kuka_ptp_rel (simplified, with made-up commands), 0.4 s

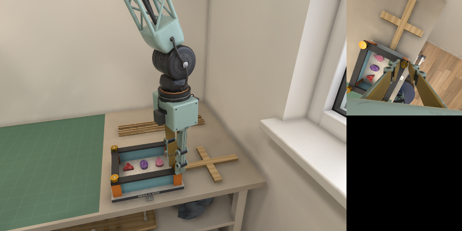R joints 16 41 114 1 24 1, 701 -192 903, 0 0 -100, -31 -95 0, 33. Torso joints 167. Base. Camera 263 -578 1404, 65 58 -48, 66 -75 -3

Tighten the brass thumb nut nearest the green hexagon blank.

PTP_REL {A1 0.03, A2 0.05, A3 -0.14, A4 0.17, A5 0.28, A6 -35.98}
